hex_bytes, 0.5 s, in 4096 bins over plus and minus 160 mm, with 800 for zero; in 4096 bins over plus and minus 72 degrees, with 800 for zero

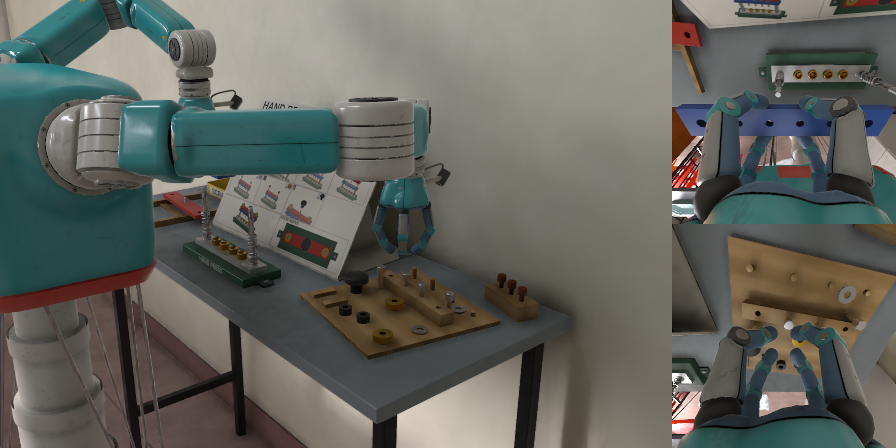R 110 409 1083, 0 100 1, -13 1 -99, 25, tips 0 -19 123, 19 0 123, 0 19 123, -19 0 123. L -266 315 1310, 0 100 0, 99 1 -13, 48, tips 0 31 122, 31 0 122, 0 -31 122, -31 0 122. Base. Camera 506, 0 32 95, 100 1 0

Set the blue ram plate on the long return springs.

84C817866800800800CE78008008008008008008008008008008008005BFAC974D8078007F0BC6800800800800800800800800800800800800800800800
